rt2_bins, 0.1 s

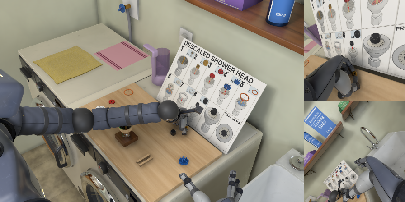R 458 -273 315, 50 86 -10, 86 -51 -7, 96, tips 15 -12 123, 21 106 124, 4 106 125, -13 107 122, -28 104 102. L 720 95 19, 20 -19 -96, -68 -73 0, 6, tips 18 -31 106, 18 -60 108, 6 -43 72, -10 -40 65, -21 -40 58. Camera 89 -569 930, 44 63 -64, 82 -57 0

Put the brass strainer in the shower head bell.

0 128 128 128 128 128 128 0 128 128 128 128 128 128 128 128 128 128 128 128 128 128 128 124 130 134 128 128 126 255 128 127 128 128 128 128 128 128 127 128 128 127 128 128 128
